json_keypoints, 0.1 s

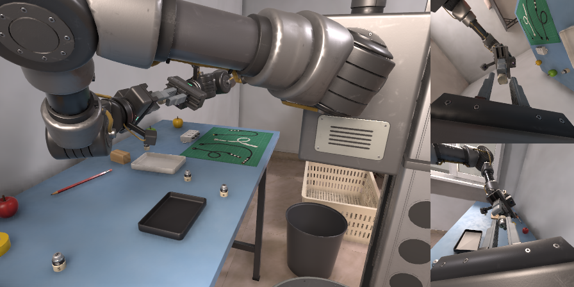R 482 119 221, 0 100 0, 91 0 42, 18. L 482 148 220, 0 -100 0, 71 0 -71, 34. Base. Camera 58 728 370, 40 -85 -35, -91 -42 0
{"right": {"points": [481.3, -1.2, 220.4, 464.4, 118.8, 212.8, 498.7, 118.7, 228.6]}, "left": {"points": [482.3, 268.4, 220.1, 500.7, 148.2, 201.4, 462.8, 148.5, 239.3]}, "base": [0.0, 0.0, 0.000]}

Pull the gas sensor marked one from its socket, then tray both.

{"right": {"points": [481.3, -1.2, 220.4, 472.5, 118.8, 216.5, 490.6, 118.8, 224.9]}, "left": {"points": [482.3, 268.3, 220.8, 489.0, 148.3, 214.0, 474.8, 148.4, 228.1]}}
